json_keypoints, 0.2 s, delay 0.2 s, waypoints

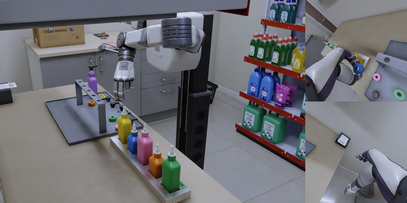R 492 -434 324, 0 0 -100, 100 0 0, 96, tips 15 -12 123, 21 106 124, 4 106 125, -13 107 122, -28 104 102. L 401 251 171, 0 -1 -100, -50 -87 1, 24, tips 15 -27 124, 24 -66 126, 6 -65 125, -10 -43 56, -22 -42 51. Base. Camera 792 1346 640, -40 -83 -39, -90 43 1
{"right": {"points": [491.6, -434.3, 444.4, 433.6, -434.2, 324.4, 549.6, -434.2, 324.4], "thumb": [15.0, -12.0, 123.1], "index": [21.1, 105.6, 124.2], "middle": [4.0, 106.3, 125.3], "ring": [-12.5, 106.7, 121.6], "little": [-28.1, 104.4, 102.2]}, "left": {"points": [400.6, 252.0, 291.2, 389.9, 232.2, 171.4, 411.6, 270.1, 171.1], "thumb": [15.0, -26.9, 124.0], "index": [24.1, -66.5, 125.5], "middle": [6.3, -64.7, 124.8], "ring": [-10.5, -42.6, 56.0], "little": [-21.9, -41.6, 51.1]}, "base": [0.0, 0.0, 0.000]}

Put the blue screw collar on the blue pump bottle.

{"right": {"points": [491.8, -434.2, 444.8, 433.7, -434.2, 324.8, 549.7, -434.2, 324.7], "thumb": [14.9, -12.0, 123.1]}, "left": {"points": [408.4, 345.9, 329.9, 404.7, 332.2, 209.9, 412.2, 359.7, 209.9], "thumb": [17.0, -41.7, 119.9], "index": [22.8, -57.3, 123.3], "middle": [6.2, -60.5, 123.1], "ring": [-10.8, -42.9, 55.6], "little": [-21.2, -41.0, 51.8]}, "base": [0.0, -0.3, 0.000]}
